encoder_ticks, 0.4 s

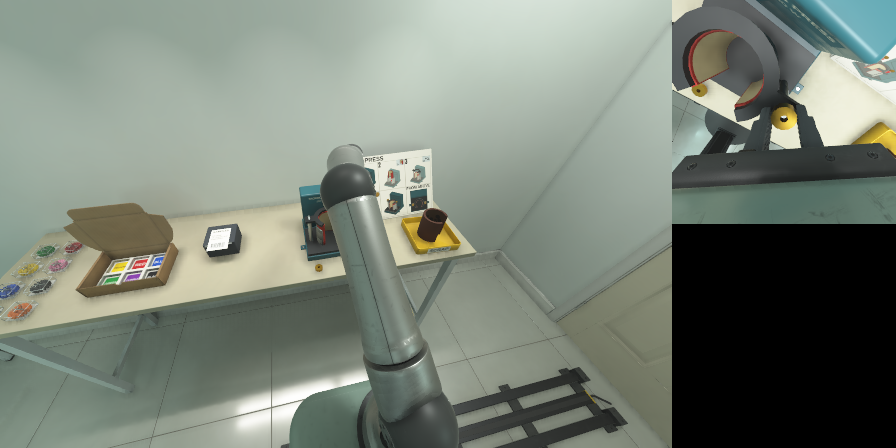R joints -12 48 -30 70 24 68 122, 675 -51 177, 0 0 -100, 64 -77 0, 28. Torso joints 586. Base. Head -11 43. Camera 14 134 742, 72 -14 -68, -20 -98 0
1909,2595,1704,2848,2318,2817,3435,28,586,0,0,2048,1918,2538

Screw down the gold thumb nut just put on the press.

1860,2620,1607,2850,2400,2835,3877,0,586,0,0,2048,1919,2537
